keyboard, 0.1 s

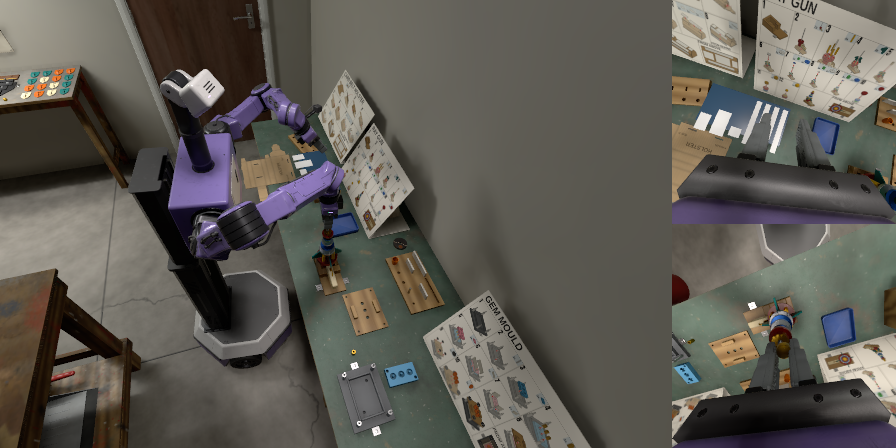R 7 906 739, 0 100 0, -15 -1 99, 18. L -27 867 1094, 51 82 26, 45 0 -89, 37. Base. Camera 1171, 3 78 63, 100 -4 0

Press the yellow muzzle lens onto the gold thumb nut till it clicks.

R> f1 s1 x18
